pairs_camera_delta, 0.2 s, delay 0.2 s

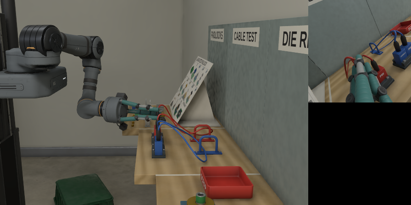R 7 41 1206, 92 7 -38, -38 -5 -93, 19. Camera 1252, 0 -98 -21

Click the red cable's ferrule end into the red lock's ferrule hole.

position x=-1 y=+2 z=-1 rotation rx=-0.1 ry=+0.1 rz=+0.2 grip=-18
